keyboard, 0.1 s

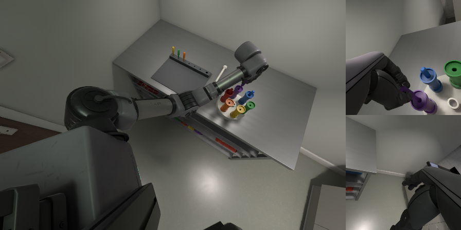R 444 388 -297, 0 100 0, 93 0 36, 96, tips 15 -12 123, 26 105 124, 5 106 125, -16 106 122, -40 102 103. L 411 550 416, 3 100 0, -97 2 -24, 8, tips 15 -34 125, 21 -56 126, 5 -57 125, -12 -43 55, -28 -40 51. Base. Head 69 69. Camera 1613, 0 93 36, 100 0 0

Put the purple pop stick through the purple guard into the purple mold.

L> f9 x8
